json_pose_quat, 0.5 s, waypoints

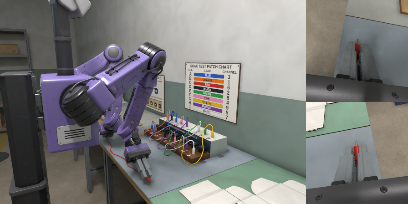R 278 -234 38, 3 -80 -59, -100 -3 -1, 10. L 258 280 38, -1 80 -60, 100 2 1, 10. Base. Camera -32 -890 462, 45 87 -20, 89 -46 -1
{"right": {"position": [0.278, -0.234, 0.038], "rotation": [0.311, 0.640, -0.622, 0.325], "gripper": 0.010}, "left": {"position": [0.258, 0.280, 0.038], "rotation": [0.316, -0.623, -0.642, -0.315], "gripper": 0.010}, "base": [0.000, 0.000, 0.000]}

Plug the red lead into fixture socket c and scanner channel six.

{"right": {"position": [0.432, -0.139, 0.127], "rotation": [0.095, 0.615, -0.767, 0.155], "gripper": 0.000}, "left": {"position": [0.371, 0.226, 0.123], "rotation": [0.094, -0.590, -0.787, -0.155], "gripper": 0.000}}
